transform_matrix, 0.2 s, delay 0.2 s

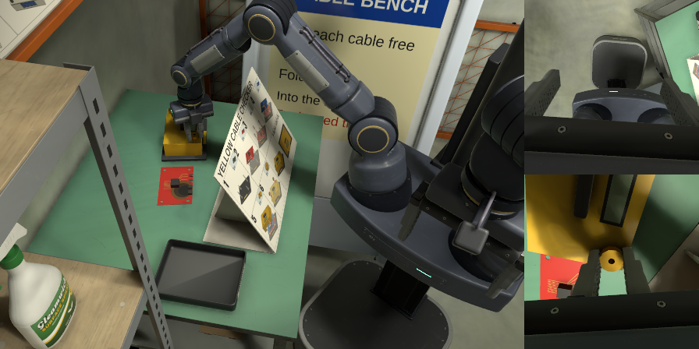R 208 -665 84, 0 0 -100, -90 43 0, 23. L 436 91 510, 0 0 -100, 0 -100 0, 110. Base. Camera 828 98 987, -52 -42 -74, -66 75 4
right matrix: -0.435 -0.901 -0.003 0.208 -0.901 0.435 0.001 -0.665 0.000 0.004 -1.000 0.084; gripper: 0.023
left matrix: 1.000 0.000 -0.001 0.436 0.000 -1.000 0.001 0.091 -0.001 -0.001 -1.000 0.510; gripper: 0.110
base: 0.000 0.000 0.000

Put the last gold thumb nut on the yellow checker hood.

right matrix: -0.965 -0.261 -0.004 0.208 -0.261 0.965 0.006 -0.666 0.002 0.006 -1.000 0.084; gripper: 0.000
left matrix: 1.000 0.000 -0.002 0.437 0.000 -1.000 0.003 0.090 -0.002 -0.003 -1.000 0.510
